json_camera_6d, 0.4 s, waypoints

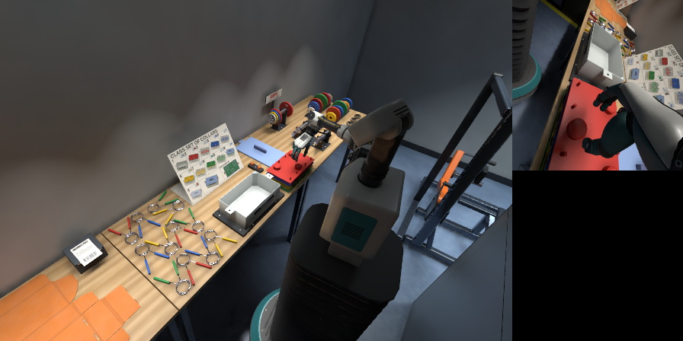R 252 -78 1543, -8 77 64, -79 34 -51, 57, tips 15 11 124, 24 83 126, 6 83 125, -10 40 66, -22 39 60. Base. Camera 1099, 5 -75 -65
{"arm": {"position": [0.252, -0.078, 1.543], "rotation": [0.602, 0.548, -0.581, -0.794, 0.337, -0.506], "gripper": 0.057, "thumb": [0.015, 0.011, 0.124], "index": [0.024, 0.083, 0.126], "middle": [0.006, 0.083, 0.125], "ring": [-0.010, 0.040, 0.066], "little": [-0.022, 0.039, 0.060]}, "base": [0.000, 0.000, 0.000]}

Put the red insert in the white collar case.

{"arm": {"position": [0.250, -0.028, 1.588], "rotation": [0.602, 0.547, -0.581, -0.794, 0.336, -0.506], "gripper": 0.057, "thumb": [0.015, 0.011, 0.124], "index": [0.024, 0.083, 0.126], "middle": [0.006, 0.082, 0.125], "ring": [-0.010, 0.040, 0.066], "little": [-0.021, 0.039, 0.059]}, "base": [0.000, 0.000, 0.000]}
